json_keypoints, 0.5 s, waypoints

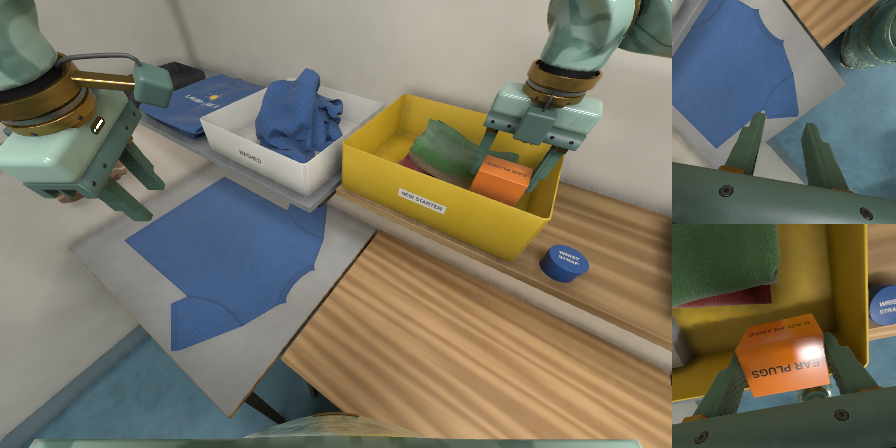R 434 -262 570, 1 0 -100, -56 -83 -1, 69. L 340 234 607, 21 1 -98, -98 0 -21, 36. Base. Head 0 48. Camera 98 0 826, 67 0 -74, 0 -100 0
{"right": {"points": [432.7, -262.8, 690.4, 458.6, -225.5, 570.8, 408.7, -298.8, 570.1]}, "left": {"points": [315.0, 233.5, 724.7, 312.6, 234.3, 601.4, 367.7, 234.3, 613.2]}, "base": [0.0, 0.0, 0.000], "head": [0.000, 0.836]}

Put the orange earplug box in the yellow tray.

{"right": {"points": [432.2, -262.0, 647.7, 456.3, -225.3, 527.9, 407.9, -297.6, 527.6]}, "left": {"points": [315.1, 233.5, 724.7, 312.7, 234.3, 601.4, 367.8, 234.4, 613.2]}}
